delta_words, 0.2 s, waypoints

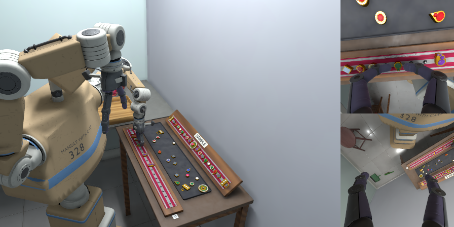R -156 407 711, 0 100 0, 22 0 98, 126, tips 0 -74 146, 0 74 147. L -155 915 1284, 0 100 0, 33 0 -94, 24, tips 0 21 129, 0 -20 129. Base. Camera 947, 1 49 87, 100 -2 0

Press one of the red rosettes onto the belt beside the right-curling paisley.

R right 0 L right 29 up 7 away 21 cw 6 open 4t500502501i500498501 B500500500
